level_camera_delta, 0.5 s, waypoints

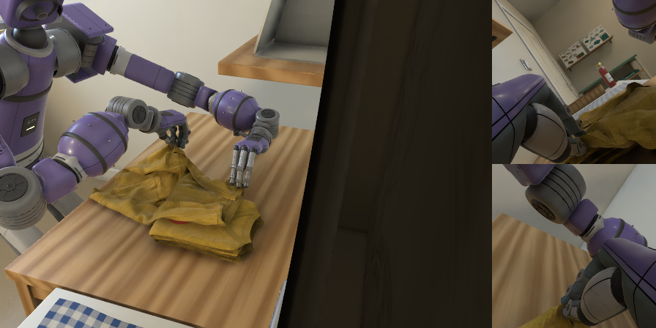R -179 495 996, 14 94 32, 57 -34 75, 0, tips 15 39 125, 22 49 125, 5 48 126, -12 47 122. L -8 525 848, -22 73 -64, 24 68 70, 0, tips 15 -37 125, 22 -52 126, 4 -51 127, -13 -47 121. Base. Camera 592, 2 49 87, 100 -3 0

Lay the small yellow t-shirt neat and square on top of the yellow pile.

R500500502500500500500t505539479i496478488m499487492r500500500 L501500502500500500500t506458477i496526487m502515492r500500500 B497555500
